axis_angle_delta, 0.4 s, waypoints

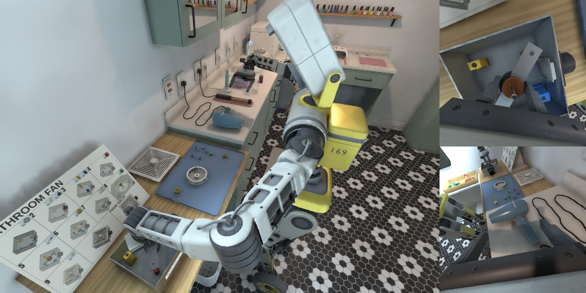R 442 -464 241, 14 81 -57, 98 -17 0, 110. L 436 479 72, 14 -10 -98, -56 -83 1, 51. Base. Camera 101 685 773, 29 -71 -64, -93 -38 0

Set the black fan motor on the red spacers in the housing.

right position: 0.0 -0.1 0.0
left position: 0.0 0.2 -1.5; rotation: -0.05 -0.28 0.96 0.4; gripper: 4.1
base: 0.0 0.0 0.0
